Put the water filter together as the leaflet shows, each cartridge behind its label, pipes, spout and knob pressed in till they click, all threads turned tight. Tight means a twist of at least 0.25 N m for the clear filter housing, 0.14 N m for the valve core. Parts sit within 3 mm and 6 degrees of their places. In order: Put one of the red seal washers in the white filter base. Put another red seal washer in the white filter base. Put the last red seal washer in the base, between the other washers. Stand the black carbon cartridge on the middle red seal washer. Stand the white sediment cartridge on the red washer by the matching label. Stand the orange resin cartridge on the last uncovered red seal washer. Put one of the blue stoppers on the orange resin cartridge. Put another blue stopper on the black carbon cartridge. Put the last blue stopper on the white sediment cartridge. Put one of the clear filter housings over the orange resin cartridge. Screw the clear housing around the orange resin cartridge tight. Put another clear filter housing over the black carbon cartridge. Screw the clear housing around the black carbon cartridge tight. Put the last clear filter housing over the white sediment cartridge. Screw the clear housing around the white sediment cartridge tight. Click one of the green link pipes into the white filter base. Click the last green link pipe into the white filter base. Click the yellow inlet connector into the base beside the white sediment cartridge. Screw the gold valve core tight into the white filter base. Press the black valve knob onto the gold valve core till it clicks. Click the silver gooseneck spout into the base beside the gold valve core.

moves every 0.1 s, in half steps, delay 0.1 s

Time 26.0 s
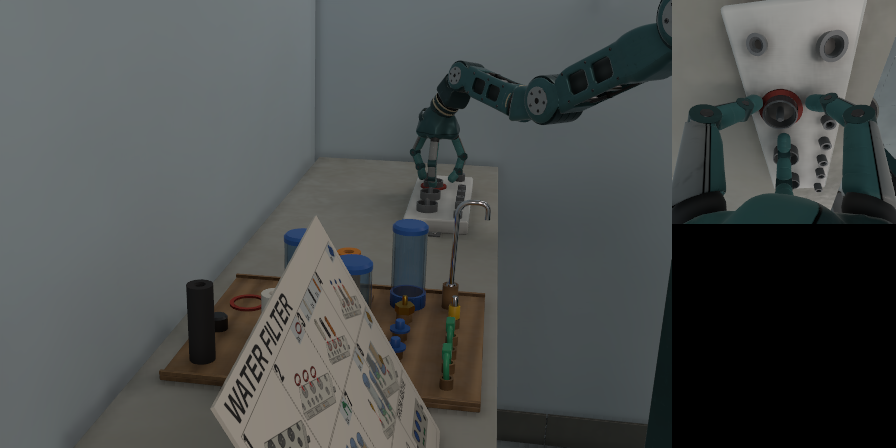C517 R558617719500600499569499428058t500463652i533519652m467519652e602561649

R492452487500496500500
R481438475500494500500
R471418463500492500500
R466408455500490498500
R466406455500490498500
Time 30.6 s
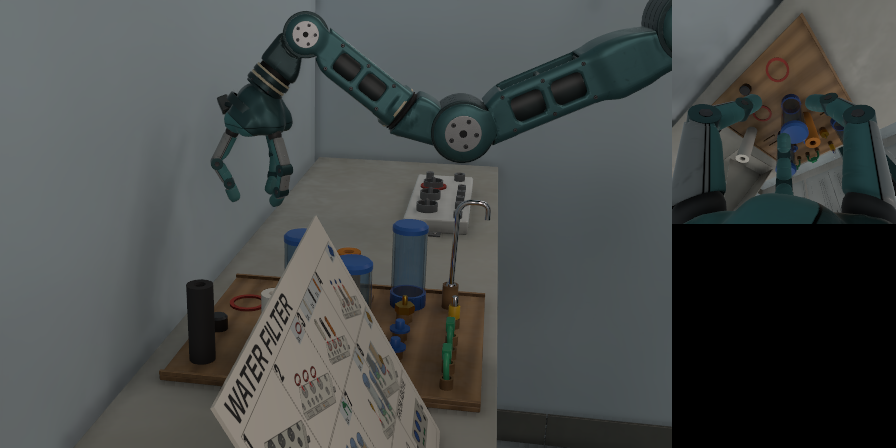C517 R470583564501600500599499516059t500462652i533519652m467519652e544557562

hold
R496510499
R488524498500498503500
R481542495502498504500
R473558491502498507500
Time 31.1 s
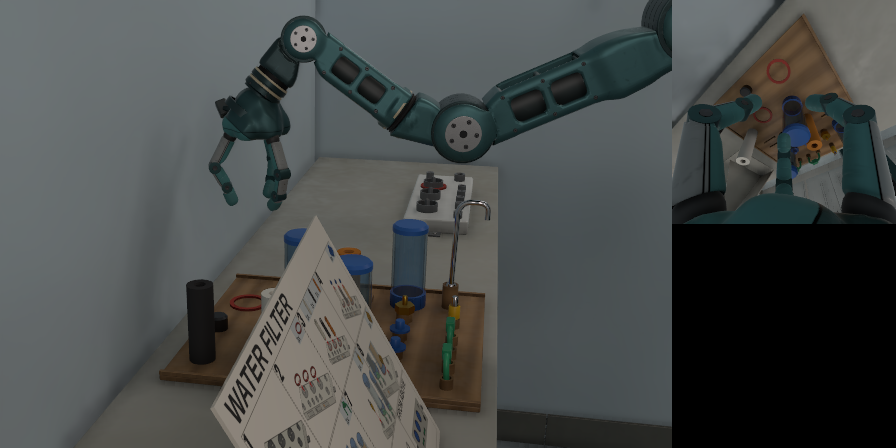C517 R469585564500600500599500517059t500462652i533519652m467519652e545557562

R474580487504500508500
R480596486502502507500
R493596497500502500500
R501588511499502494500
R506566518498502493500
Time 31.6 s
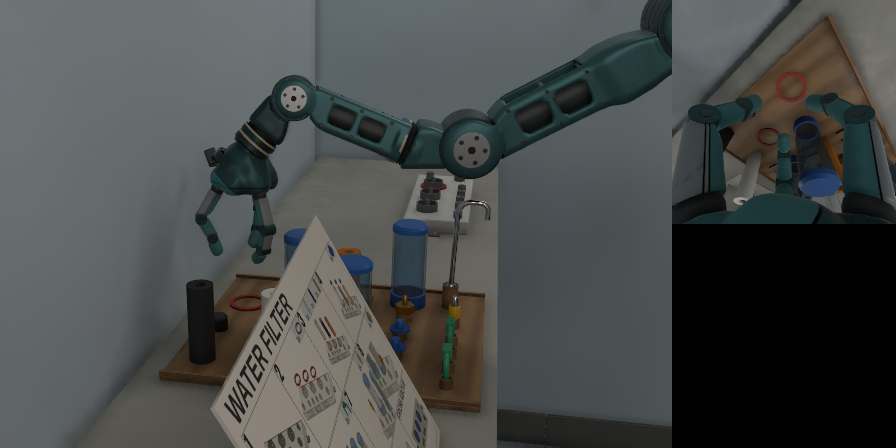C517 R463606562497600502599503517059t500462652i533519652m467519652e547562560

R507546516497500495500
R505524509
R503512503
hold
hold
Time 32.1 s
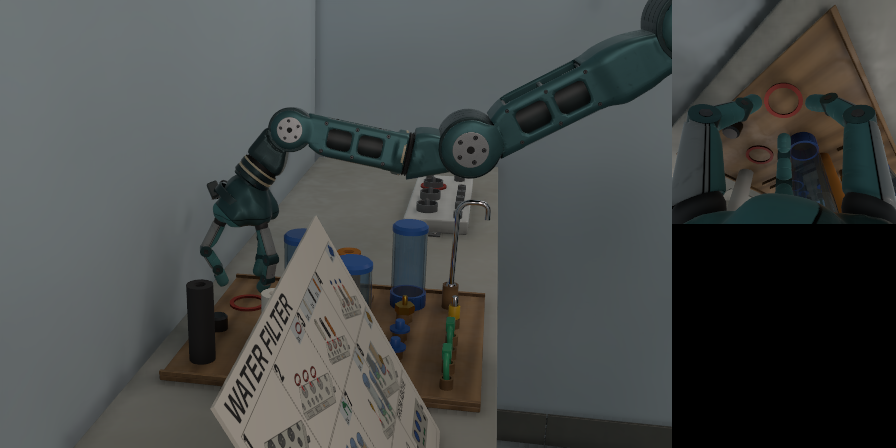C517 R465617565501600500599499516059t500462652i533519652m467519652e548563562

hold
hold
R502508501
R500516500
R500524500
R499526502
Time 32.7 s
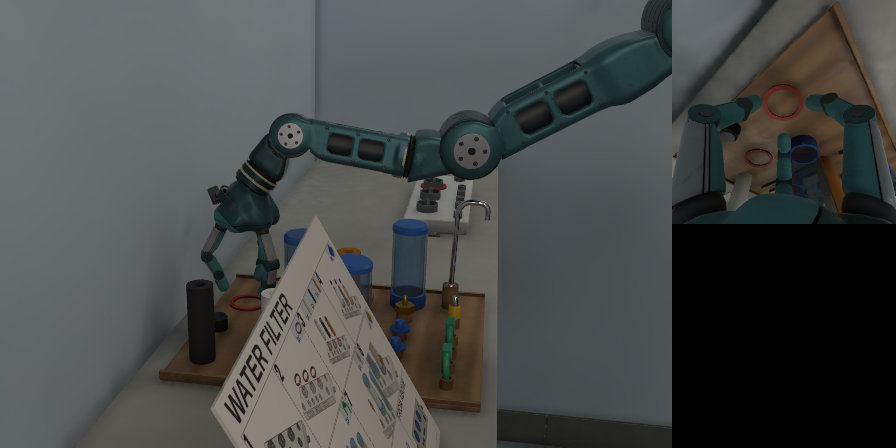C517 R465620565501600500599499516059t500462652i533519652m467519652e548563562

R500526500
R500520500t500503500i498499500m502499500
R500512500t500505500i496498500m504498500
R500506500t500505500
Rt500505500i496498500m504498500
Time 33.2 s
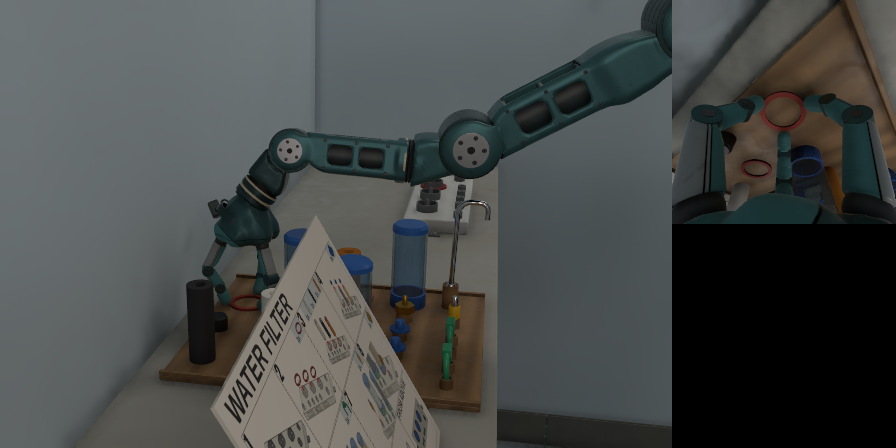C517 R465625565501600500599499516053t500465652i530517652m470518652e548563562

Rt500505500i496498500m504498500
Rt500499500i499499500m499500500
Rt500504499i494497499m505497499
Rt500508498i491495497m509495497
Rt500509498i490494497m510494497
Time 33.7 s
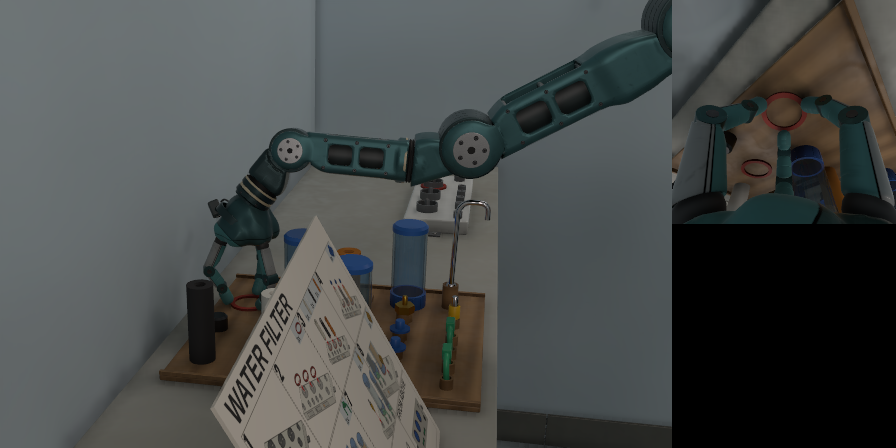C517 R465625565500600500599500516045t500469652i527515652m473516652e548563562

R500500500t500507498i490494497m510494497
R500492503i489494496m511494496
R501480508t500508497i488493495m512493495
R506472531498502499500t500509497i487493495m513492495
R515474558
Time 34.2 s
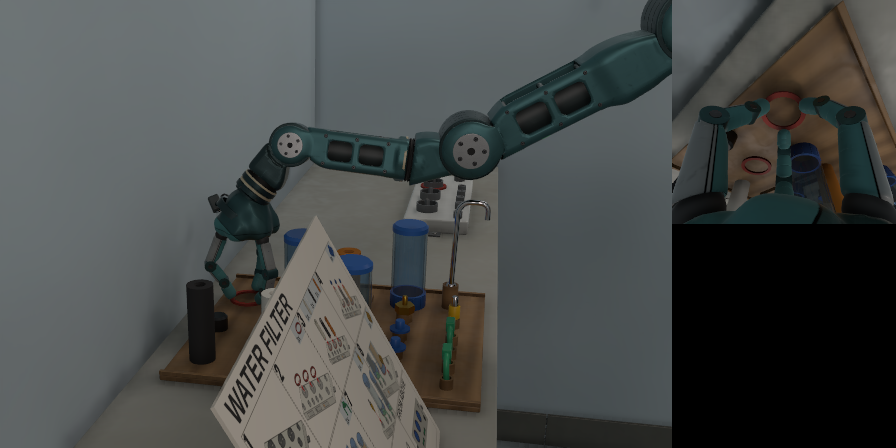C517 R465622566501600500599499516042t500472652i526515652m473515652e548563562

R524478584498500499500
R535482600
R549484604498500499500
R563486603500498497500
R574486596
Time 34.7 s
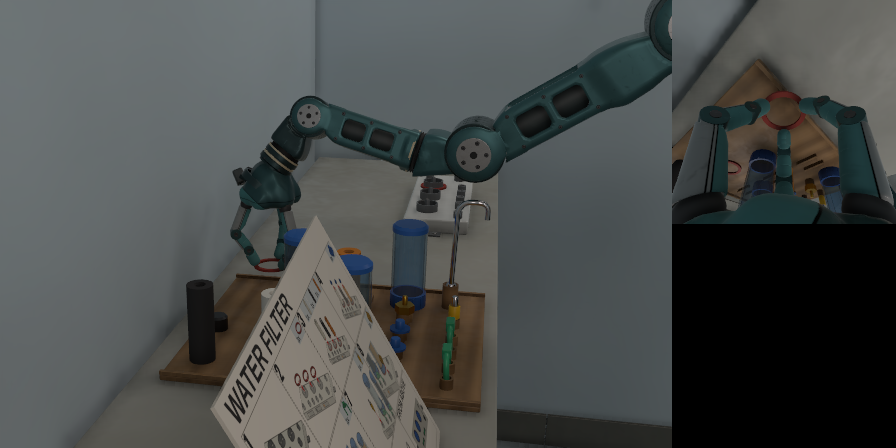C517 R475617590501600499599499516042t500472652i526515652m473515652e553567574

R581486591500496500500
R585488589500496500500
R585490589501496498500
R583490591500496497500
R582490592500496497500
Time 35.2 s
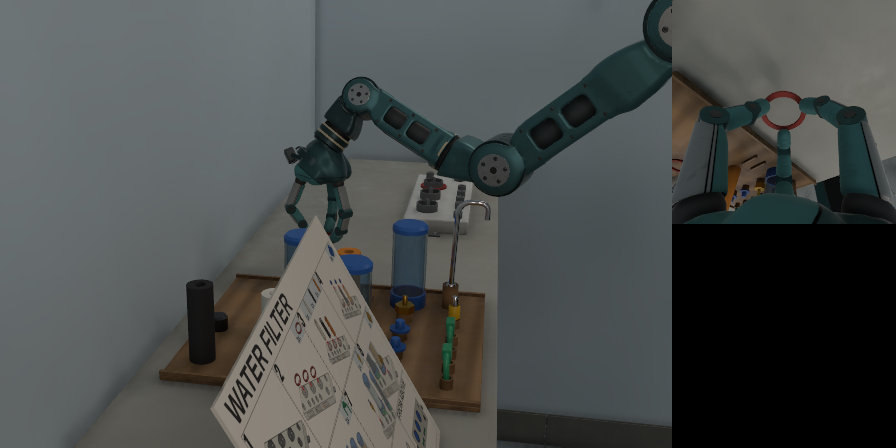C517 R497614615501600499598499519042t500472652i526515652m473515652e566577586

R578488594
R577490596500498500500
R577488596500498500500
R578488594500498500500
R579488593502498501500
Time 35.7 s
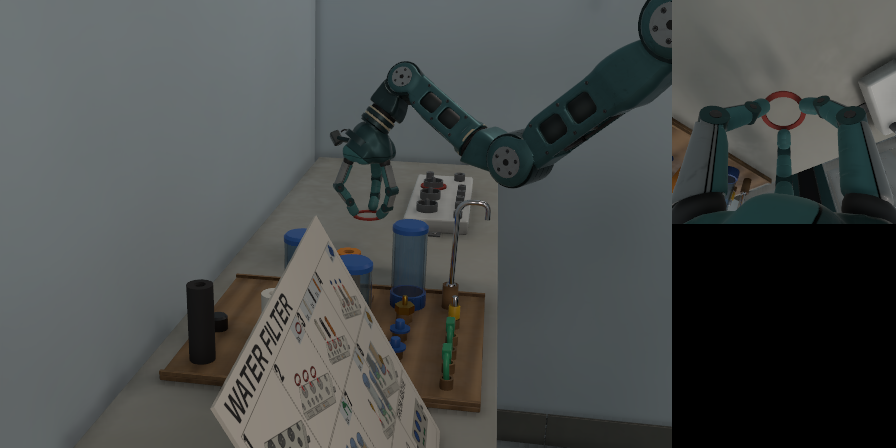C517 R518611640501600499598499522042t500472652i526515652m473515652e576577599

R579488593502498501500
R579490593501498498500
R576492590501498498500
R570498582500498500500
R560502572
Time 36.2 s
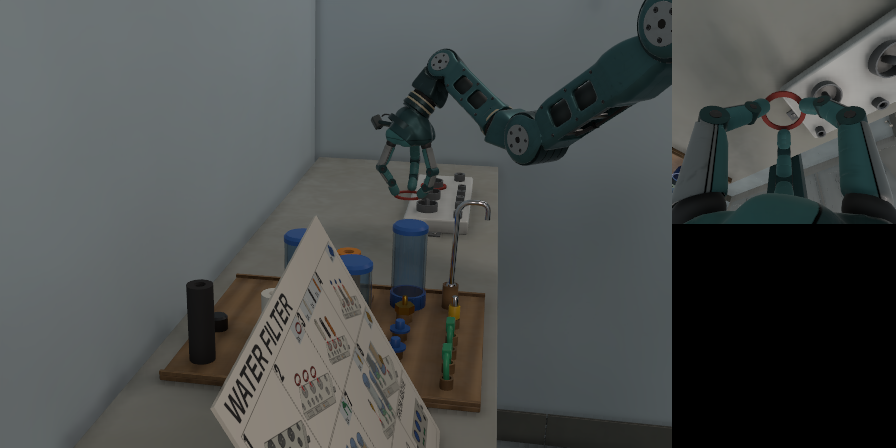C517 R539608665501600500597499523042t500472652i526515652m473515652e586571613

R546510555
R529516534502498501500
R513514516
R502510504
hold
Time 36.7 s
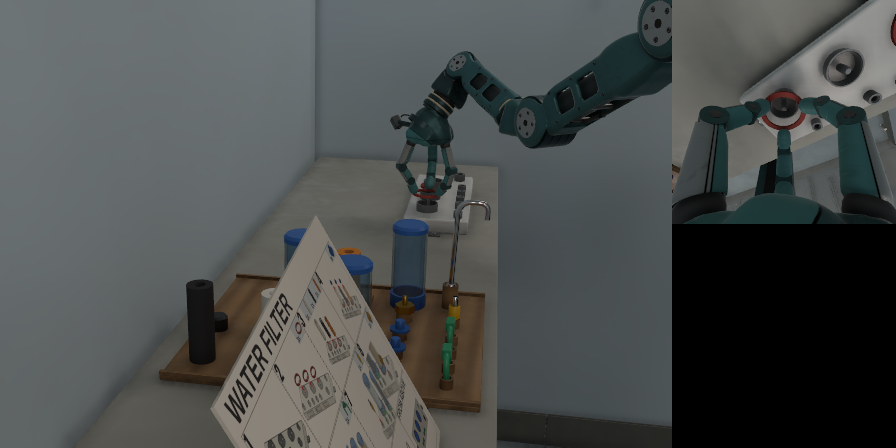C517 R547611675500600500597500525042t500472652i526515652m473515652e591566620

hold
hold
R501504498
R504510498501502498500
R503514500
R500516500
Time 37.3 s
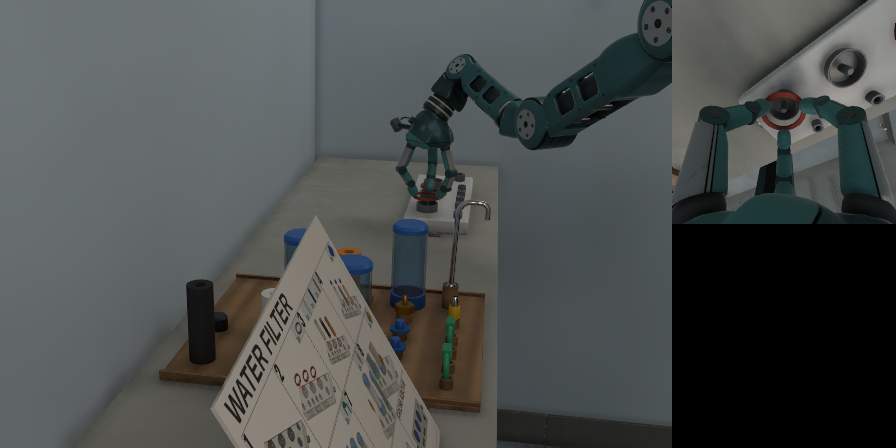C517 R548613675500600500597500524042t500472652i526515652m473515652e591566620

R500516500
R500516500
R500512500
hold
R501502498
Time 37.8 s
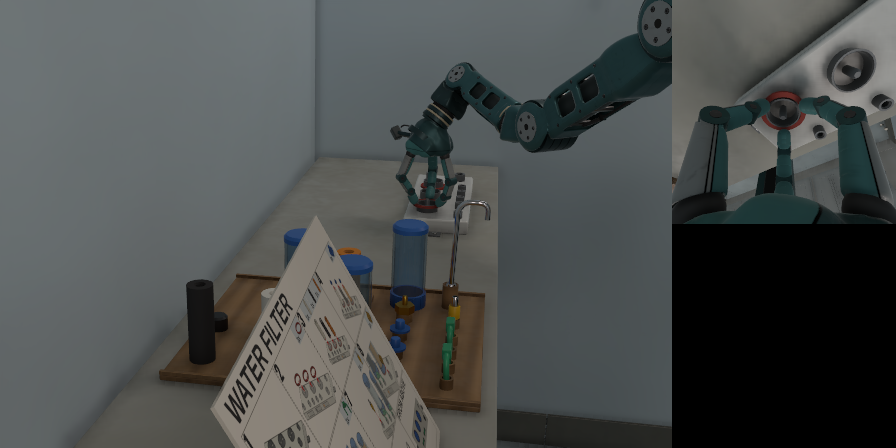C517 R548617675501600500597499524042t500472652i526515652m473515652e591567619

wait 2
R500500500
hold
Rt500504498i492495496m509495497
Rt500497500i500500499m501500499
Rt500491500i506503500m495503500
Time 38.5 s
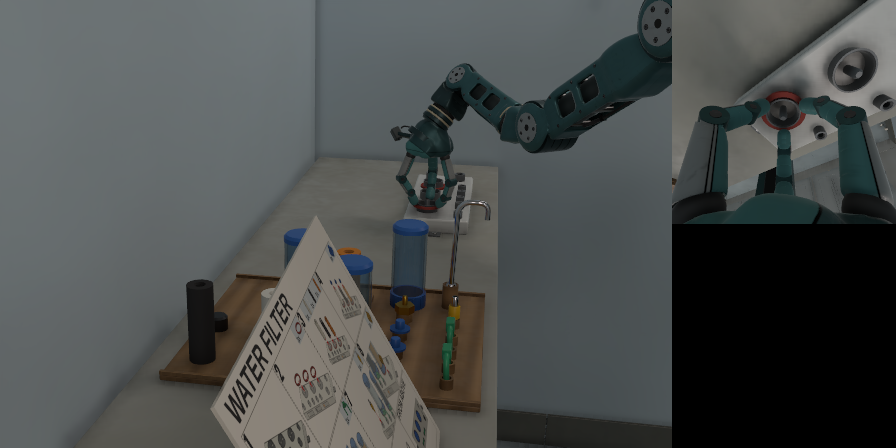C517 R548617675501600500597499524042t500472652i526515652m473515652e592567619

Rt500491501i507504501m494504501
hold
hold
hold
hold
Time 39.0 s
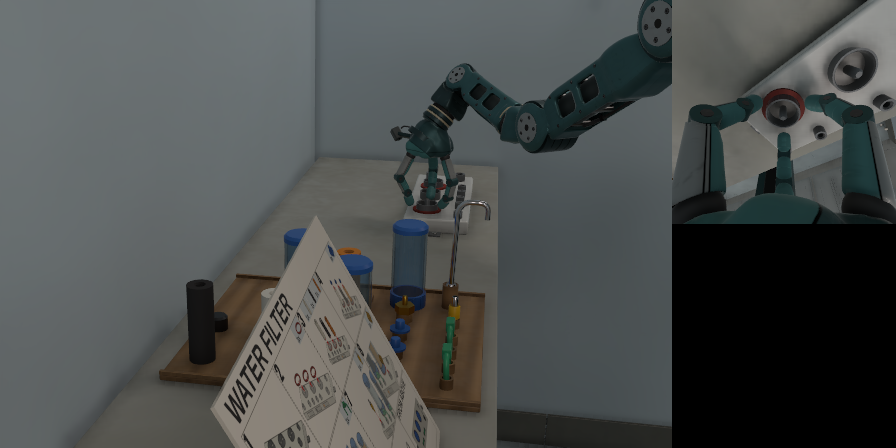C517 R548617675501600500597499524058t500463653i532518653m468519653e592567619

hold
R498488499
R495476493500498500500t500499500i501501500
R485466475500494500500
R469464452498492499500
R453468428498488499500
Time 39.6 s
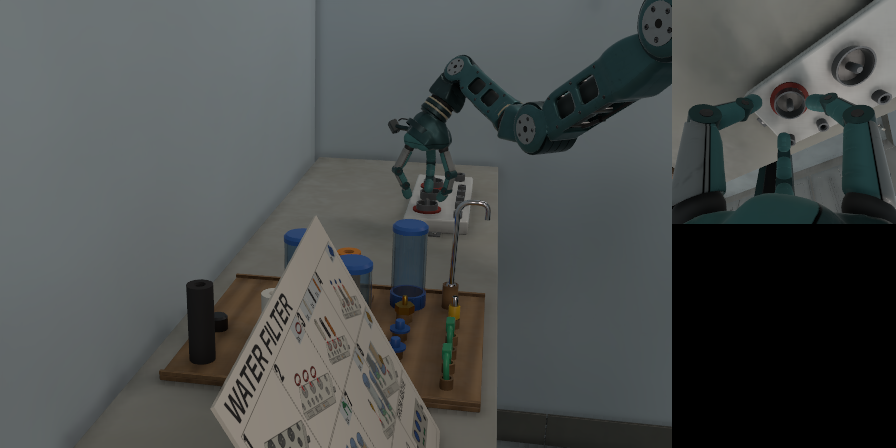C517 R546612671501600500596499527059t500462653i533519653m468519653e591568618

R441472411498486499500
R435476399498484499500
R435476396498484499500
R436476394498484499500
R436478394497484500500
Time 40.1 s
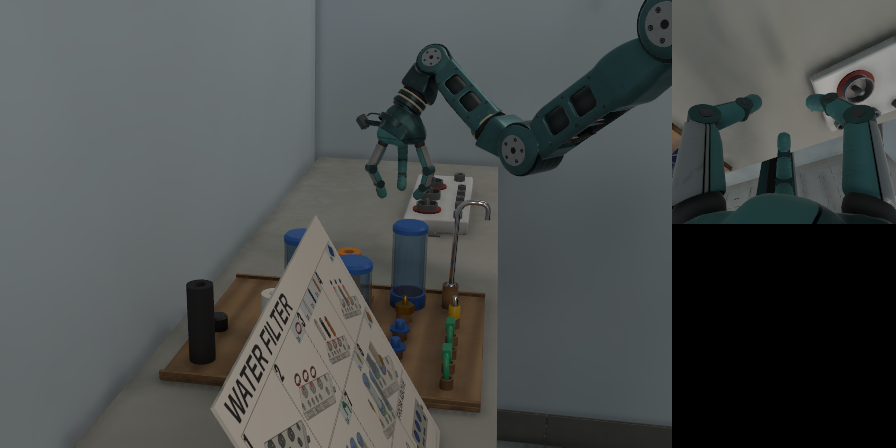C517 R530604646502600500592498539059t500462653i533519653m468519653e582574607

R436478394497482500500
R436480394497482500500
R436478394498484499500
R436478394498484499500
R436476394497482497500
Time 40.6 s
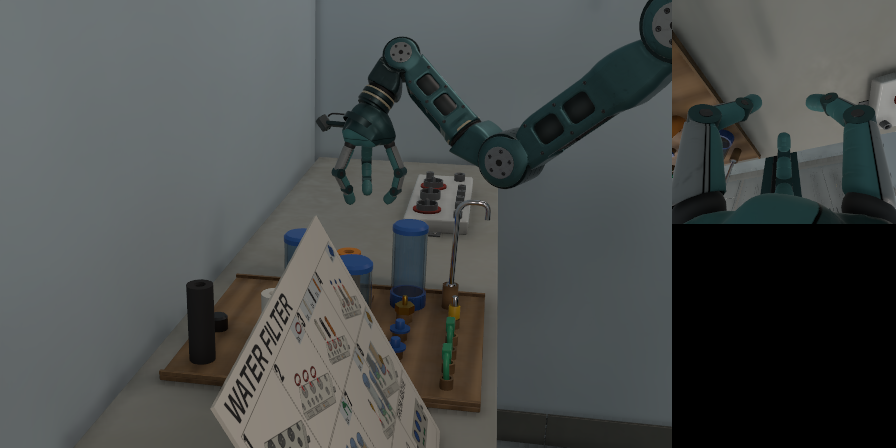C517 R513598618503600499585498553059t500462653i533519653m468519653e572576595

R439476394497482497500
R440474393498482499500
R443476392498482499500
R446474392498482499500
R449472389498482499500
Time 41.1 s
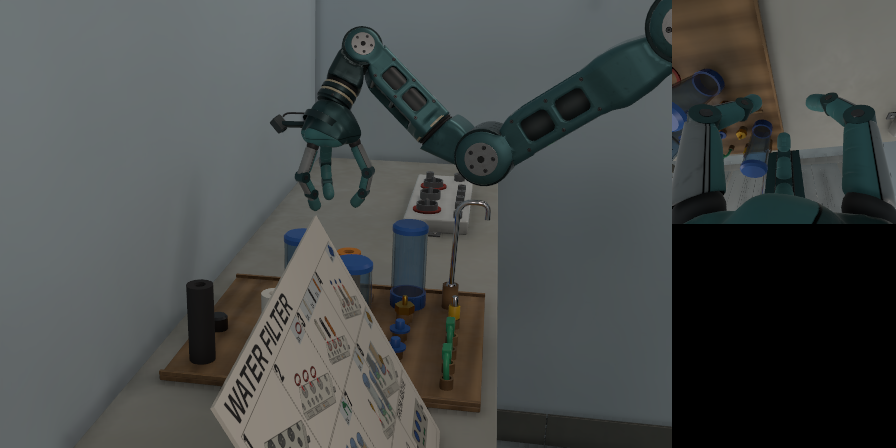C517 R497592589505600499574497567059t500462653i533519653m468519653e559571582

R451472389498482499500
R455476387497484500500
R458484384499484502500
R459494382500482503500
R461516386500480503500
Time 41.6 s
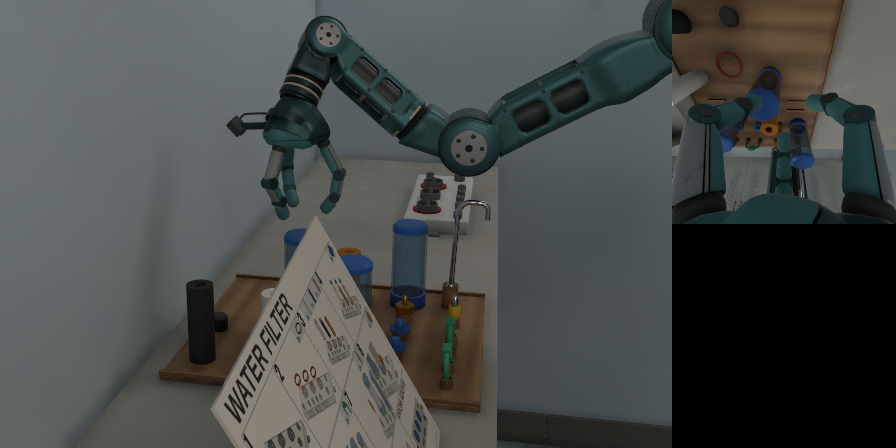C517 R484586558506600499563497578059t500462653i533519653m468519653e549563567

R465540394499478504500
R471568409501478506500
R477590430501480506500
R487598453501486506500
R491594472501490506500
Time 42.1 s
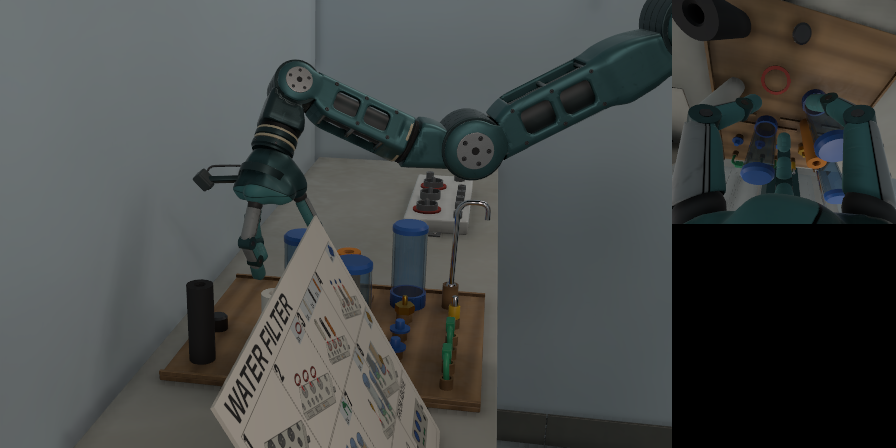C517 R476602534503600501547498588059t500462653i533519653m468519653e546561553

R494576488499494504500
R498554496
R500532500
R502516501
hold
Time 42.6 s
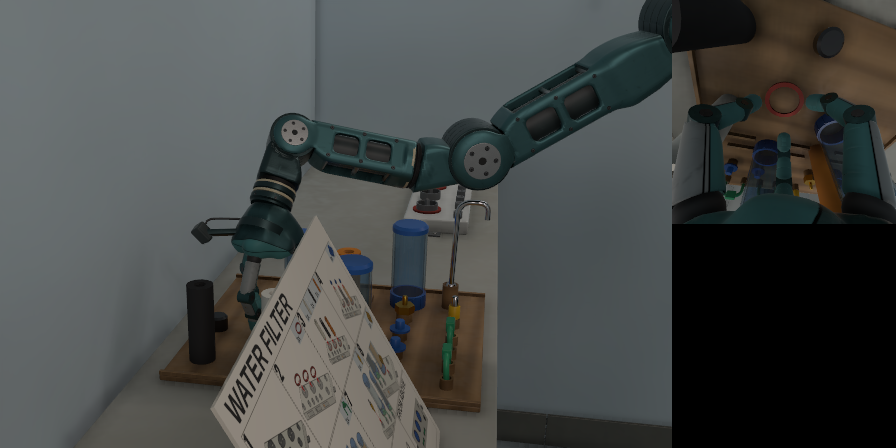C517 R475617531501600501544499590059t500462653i533519653m468519653e548564551

hold
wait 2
R499506502
R499514502
R497520500
R499524502
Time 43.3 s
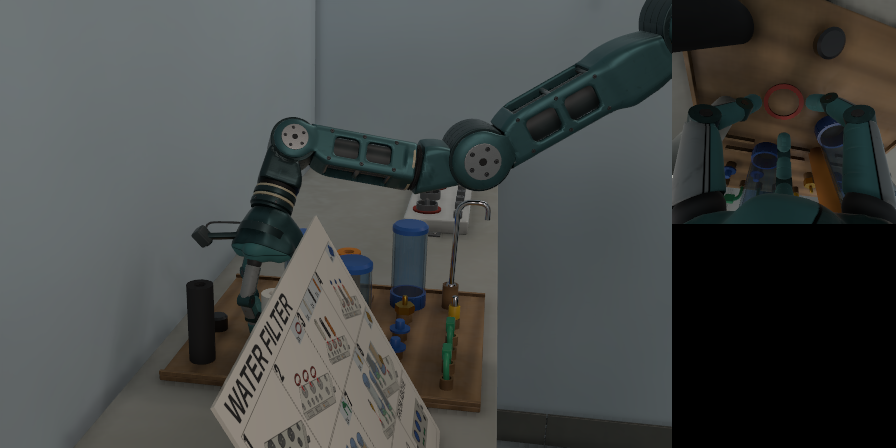C517 R475619531501600501544499590059t500462653i533519653m468519653e548564551

R500524500
R500522500t500503500i497498500m503498500
R500516500t500505500i495497500m505497500
R500508500t500505500
Rt500505500i495497500m505497500
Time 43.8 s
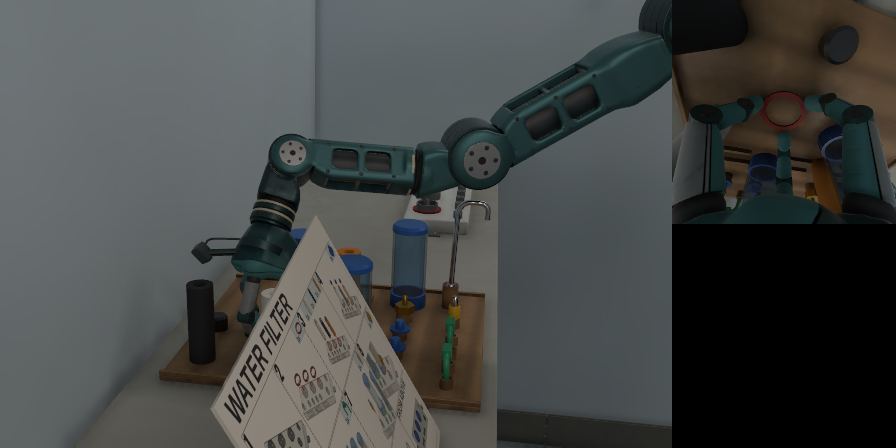C517 R475625532501600501544499590054t500464653i531518653m470517653e548564551

Rt500505500i495497500m501499500
Rt500502499i497498499m503498499
Rt500505498i493496497m508495497
Rt500507498i491495497m510494497
Rt500507498i491495497m510494497
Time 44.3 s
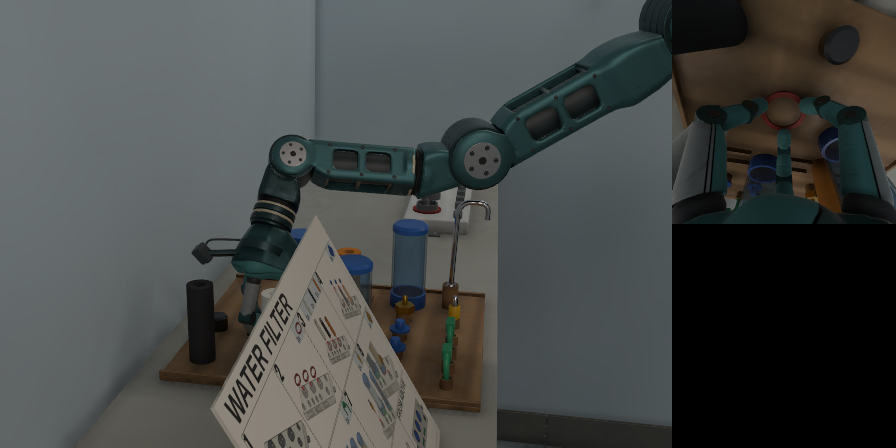C517 R475625532501600501544499590042t500471651i525515652m475515652e548564551

R500500500t500506499i491495497m510494497
R500490500t500506498i490494496m511494496
R500476500t500507498i489493496m512493495
R499450502500496500500t500508497i487493495m513492494
R495428503502492501500t500509497i487492495m514492494
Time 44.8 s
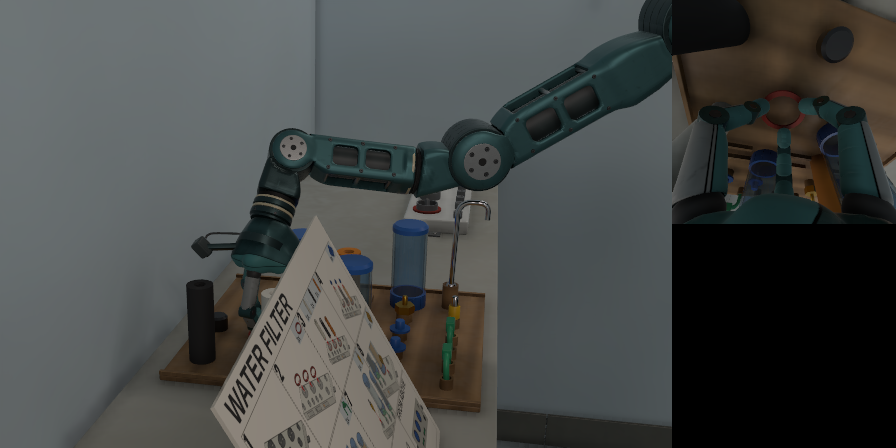C517 R475621532501600501544499590041t500472652i525514652m475514652e548564551

R488406511502484504500
R485396519501474506500
R475396534504460508500
R471410551507450511500
R473440571510444513500
